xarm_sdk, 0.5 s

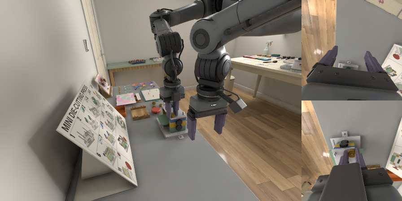R 410 58 114, 0 0 -100, 100 10 0, 24. L 373 251 146, 0 0 -100, 100 0 0, 83. Base. Camera 606 572 439, -18 -89 -42, -97 23 -7
right.set_servo_cartesian([410.4, 57.9, 114.4, 180.0, -0.1, 95.5])
right.set_gripper_position(217)
left.set_servo_cartesian([373.5, 250.8, 145.9, -179.9, -0.1, 89.8])
left.set_gripper_position(752)
base.move(0.0, 0.0, 0.0)

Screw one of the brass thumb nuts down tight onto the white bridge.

right.set_servo_cartesian([410.6, 58.0, 114.6, 179.9, -0.1, 84.2])
right.set_gripper_position(130)
left.set_servo_cartesian([373.5, 250.8, 146.1, -179.9, -0.1, 89.8])
